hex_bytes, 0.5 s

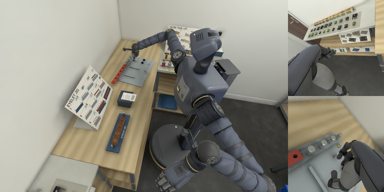R -84 887 1263, 0 100 0, -11 0 99, 19, tips 16 23 107, 17 70 108, 6 43 74, -10 40 66, -22 39 59. L 125 674 142, 0 100 0, 91 0 42, 96, tips 15 12 123, 21 -106 124, 4 -106 125, -13 -107 122, -28 -104 102. Base. Camera 990, 2 76 65, 100 -2 0

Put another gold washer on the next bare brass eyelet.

6E5D818AD7FC7F8A3DCEE800800800800800800800800800800800800800800800800800800800800800000800800800800800800800800800800800800800800800800800800
